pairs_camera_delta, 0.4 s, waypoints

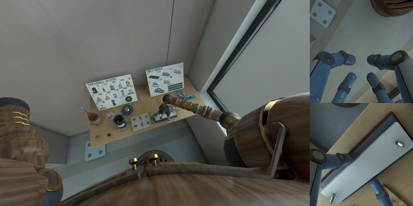R 104 120 1041, 1 53 85, -30 -81 51, 65, tips 0 -42 178, 146 0 158, 0 42 179, -146 0 158. L -576 515 416, 0 53 85, 98 -15 9, 40, tips 0 30 179, 30 0 179, 0 -29 179, -30 0 179. Base. Head -10 58. Camera 1799, 0 -53 -85

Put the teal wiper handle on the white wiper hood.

R: position x=+0 y=-16 z=-25 grip=-17 thumb thumb_x=+0 thumb_y=+7 thumb_z=+0 index index_x=+0 index_y=+0 index_z=+1 middle middle_x=+0 middle_y=-9 middle_z=-1 ring ring_x=+1 ring_y=+0 ring_z=+1 | L: position x=+0 y=+0 z=+0 grip=+1 thumb thumb_x=+0 thumb_y=+0 thumb_z=+0 index index_x=+0 index_y=+0 index_z=+0 middle middle_x=+0 middle_y=+0 middle_z=+0 ring ring_x=+0 ring_y=+0 ring_z=+0
